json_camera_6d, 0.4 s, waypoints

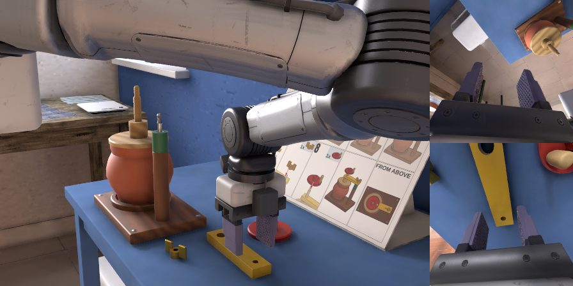R 54 149 720, 0 97 26, 87 -12 47, 47. L -93 -301 1015, 0 97 25, -27 25 -93, 56. Camera 373, 0 -97 -25
{"right": {"position": [0.054, 0.149, 0.720], "rotation": [-0.485, -0.225, 0.845, 0.874, -0.122, 0.470], "gripper": 0.047}, "left": {"position": [-0.093, -0.301, 1.015], "rotation": [0.964, 0.067, -0.256, -0.265, 0.246, -0.932], "gripper": 0.056}}

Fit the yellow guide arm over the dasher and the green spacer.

{"right": {"position": [0.053, 0.179, 0.729], "rotation": [-0.484, -0.225, 0.846, 0.875, -0.123, 0.469], "gripper": 0.047}, "left": {"position": [-0.093, -0.301, 1.015], "rotation": [0.964, 0.068, -0.256, -0.265, 0.246, -0.932], "gripper": 0.056}}
